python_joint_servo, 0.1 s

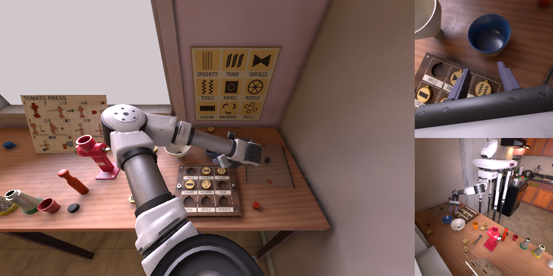R joints -40 106 105 133 121 92 -128, 684 -61 77, 55 34 -76, 52 -85 -1, 53. Torso joints 671. Base. Head 0 43. Camera 253 0 608, 73 0 -68, 0 -100 0
arm.servo_j([-0.694, 1.852, 1.840, 2.315, 2.112, 1.605, -2.230])
arm.gripper.move(0.053)
torso.move(0.671)
base.move(0.000, 0.000, 0.000)
head.move(0.001, 0.750)

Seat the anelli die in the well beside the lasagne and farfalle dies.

arm.servo_j([-0.650, 1.854, 1.831, 2.117, 2.051, 1.590, -2.169])
arm.gripper.move(0.056)
head.move(-0.001, 0.749)
